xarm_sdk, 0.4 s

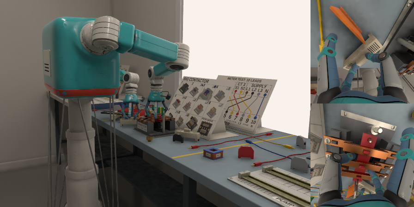R 386 27 83, 0 0 -100, -88 48 0, 47, tips 0 -30 123, 96 0 108, 0 30 123, -96 0 108. L 319 196 50, -11 -23 -97, 89 -45 1, 24, tips 0 18 122, 76 0 122, 0 -19 122, -81 0 120. Base. Camera -297 -1329 381, 44 88 -15, 89 -45 0
right.set_servo_cartesian([386.4, 27.5, 82.8, 179.8, 0.1, -118.5])
right.set_gripper_position(314)
right.move_thumb(0.0, -29.7, 122.9)
right.move_index(96.1, 0.0, 108.2)
right.move_middle(0.0, 30.3, 123.1)
right.move_ring(-96.0, 0.0, 108.3)
left.set_servo_cartesian([318.7, 196.0, 49.8, 179.4, 14.7, 62.8])
left.set_gripper_position(160)
left.move_thumb(0.0, 18.2, 122.1)
left.move_index(75.7, 0.0, 121.9)
left.move_middle(0.0, -19.0, 121.5)
left.move_ring(-80.6, 0.0, 120.2)
base.move(0.0, 0.0, 0.0)

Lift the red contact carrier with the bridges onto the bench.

right.set_servo_cartesian([386.8, 27.4, 74.8, 179.8, 0.1, -114.0])
right.set_gripper_position(313)
right.move_thumb(0.0, -29.2, 123.2)
right.move_index(96.4, 0.0, 108.0)
right.move_middle(0.0, 30.4, 123.1)
right.move_ring(-96.1, 0.0, 108.2)
left.set_servo_cartesian([318.2, 195.6, 49.5, 179.5, 14.7, 62.8])
left.set_gripper_position(60)
left.move_thumb(0.0, -1.0, 111.7)
left.move_index(75.6, 0.0, 121.9)
left.move_middle(0.0, 8.9, 104.4)
left.move_ring(-84.7, 0.0, 117.4)
